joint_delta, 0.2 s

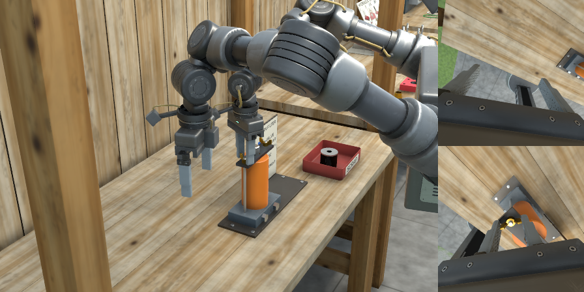R joints 115 -3 -116 82 -66 28 -51, 543 -11 213, 0 0 -100, 72 -69 0, 38. L joints 134 32 -131 91 -75 36 141, 549 333 331, 0 0 -100, 0 -100 0, 110. Torso joints 749. Base. Camera 165 1317 905, 29 -85 -43, -95 -31 -2

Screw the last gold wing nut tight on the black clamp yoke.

R500500499497500501499491 L499499500499500500499500 B500500500
